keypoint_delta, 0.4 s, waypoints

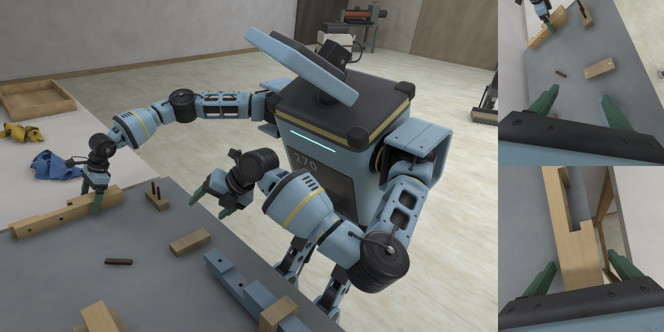R -522 715 956, -29 93 -25, -66 0 76, 96. L -87 538 710, -59 77 24, 81 57 13, 80. Base. Camera 742, 2 50 87, 100 -4 0

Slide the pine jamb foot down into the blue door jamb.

R500500500474500530526501469 L500500500 B500500500
